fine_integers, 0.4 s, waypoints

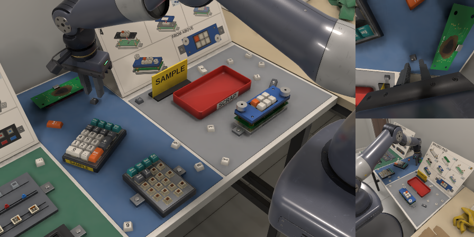R 701 108 834, 3 -12 -99, 95 32 0, 25. Base. Camera -10 604 1477, 49 -57 -66, -76 -65 0
70112,10826,83408,17731,24733,-1143,2510,0,0,0

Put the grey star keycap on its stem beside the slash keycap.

70145,10831,82060,17484,24903,-1151,1907,0,1,0
